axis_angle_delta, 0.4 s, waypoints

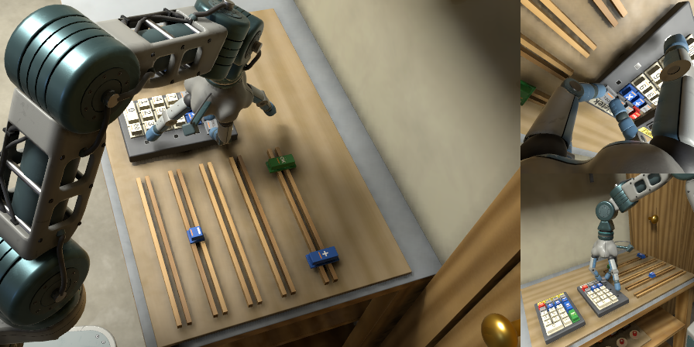R 472 331 57, -5 20 -98, -24 95 21, 14, tips 0 -16 158, 107 0 151, 0 17 157, -107 0 151. Camera 406 -337 865, 14 56 -82, 99 -10 10

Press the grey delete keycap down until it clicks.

position: 0.0 0.0 0.0; rotation: -0.01 0.01 -1.00 0.5; gripper: 1.7; thumb: 0.0 -0.2 0.0; index: 0.0 0.0 -0.1; middle: 0.0 0.2 0.0; ring: 0.0 0.0 0.0
